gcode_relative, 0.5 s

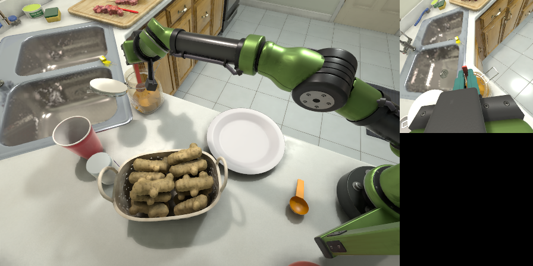R 582 482 177, 73 26 -63, 19 -97 -18, 10. Camera 46 476 533, 51 -19 -84, -35 -94 0

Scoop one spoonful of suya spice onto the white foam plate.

G91 G1 X-4.4 Y6.3 Z-35.8 A-2.3 B-0.6 C1.0 S0.0
